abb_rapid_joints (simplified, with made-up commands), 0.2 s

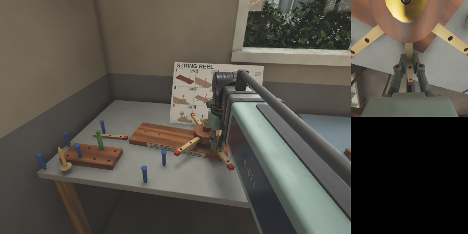R joints 82 89 37 38 0 -90 -16, 125 -530 75, 0 0 -100, -91 -41 0, 15. Torso joints 558. Base. Camera 192 23 494, 13 -86 -49, -99 -15 0
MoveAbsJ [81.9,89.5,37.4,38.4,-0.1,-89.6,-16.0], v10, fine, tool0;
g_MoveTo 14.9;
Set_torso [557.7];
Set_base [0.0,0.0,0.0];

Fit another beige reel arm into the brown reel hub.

MoveAbsJ [81.6,89.6,41.0,41.9,-0.1,-89.7,-15.2], v80, fine, tool0;
g_MoveTo 8.3;
Set_base [-0.1,0.0,0.0];
